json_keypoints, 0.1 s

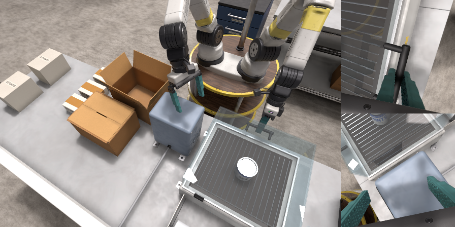R 626 -14 308, 13 33 -93, 94 -35 0, 110. L 503 280 141, 35 0 -94, -94 0 -35, 14. Camera 1069 177 928, -47 -31 -83, -50 87 -4
{"right": {"points": [610.4, -54.3, 419.9, 565.4, 8.8, 307.6, 686.6, -37.1, 308.2]}, "left": {"points": [461.3, 279.5, 253.6, 487.6, 279.8, 135.3, 519.1, 279.8, 147.1]}}

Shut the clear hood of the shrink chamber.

{"right": {"points": [610.9, -54.2, 419.7, 565.7, 8.8, 307.4, 687.3, -37.2, 307.9]}, "left": {"points": [460.2, 279.5, 248.2, 478.7, 279.4, 127.3, 523.5, 279.5, 143.5]}}
